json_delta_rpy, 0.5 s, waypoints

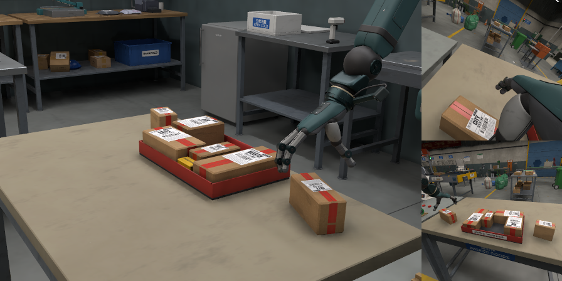R 119 576 969, -22 11 -97, 45 89 0, 96, tips 16 -27 115, 21 120 115, 4 120 116. Base. Camera -494 1376 1358, 73 -61 -32, -64 -77 1

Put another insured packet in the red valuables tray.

{"arm": {"position": {"x": -1.8, "y": -0.6, "z": -29.8}, "rotation": {"roll": -0.2, "pitch": -0.3, "yaw": 0.6}, "thumb": {"thumb_x": 0.0, "thumb_y": 12.0, "thumb_z": 7.0}, "index": {"index_x": 0.0, "index_y": -10.6, "index_z": 7.5}, "middle": {"middle_x": 0.0, "middle_y": -12.1, "middle_z": 8.1}}}
